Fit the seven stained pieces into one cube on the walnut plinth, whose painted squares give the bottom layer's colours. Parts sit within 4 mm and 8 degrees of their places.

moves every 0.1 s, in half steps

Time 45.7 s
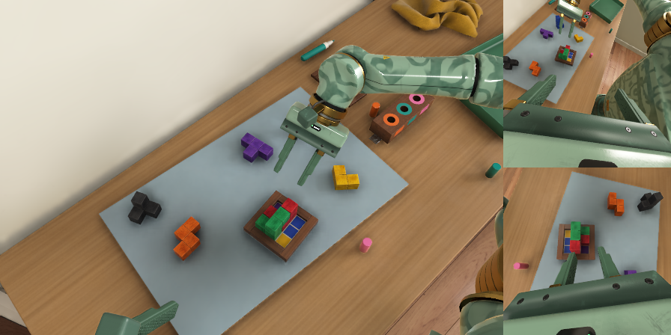C559 R513687354459580455413481545040e605634358 L486631268550567554579489440110e434645194

R512494555533484492500
R514496555532484491500
R514500555532484491500
R513502559532484489500
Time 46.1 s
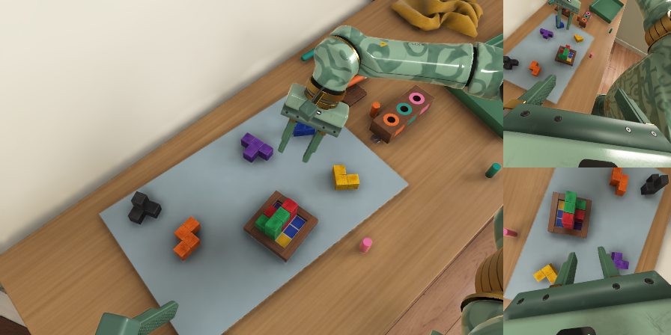C559 R515686364468589469408477531040e602632359 L486631268550567554579489440110e435645194

R511502558531484487500
R511504557529484486500
R511504557529484488500
R511506557529482486500
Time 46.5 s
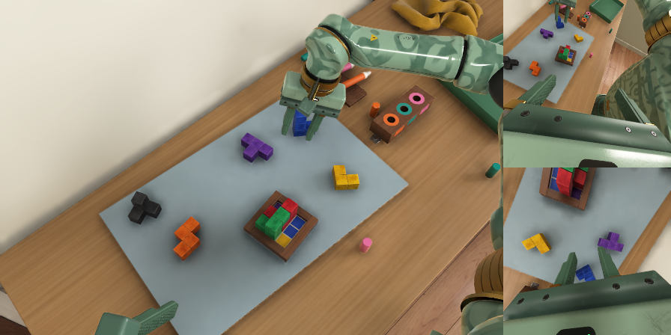C559 R518687378480597488403482513040e598630360 L486631268550567554579489440110e435645194

R514508555529482486500
R512510555528482484500
R510512554528484484500
R511514552527484483500
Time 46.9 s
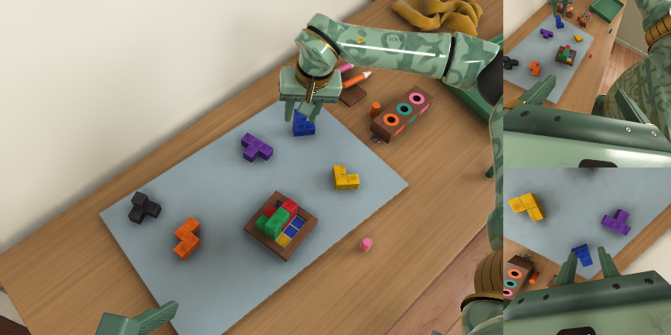C559 R520690390492599507400492497040e593629361 L486631268550567554579489440110e435645194

R512514550525484482500
R509512536519488486500
R504504517
R501500503503498499500
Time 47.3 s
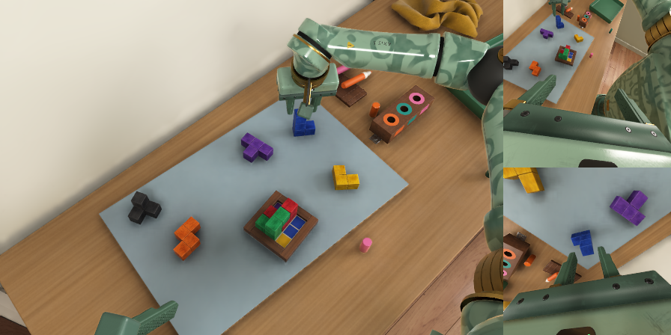C559 R522692397499599517401501490040e590629361 L486631268550567554579489440110e435645194

hold
hold
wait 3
R501514503
R500526504499498502500
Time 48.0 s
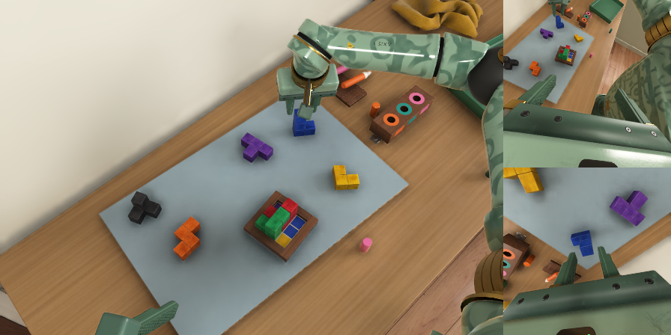C559 R522693397499599517401501489040e590630361 L486631268550567554579489440110e435645194

R499530502
R499526502
R502522501
R502516501
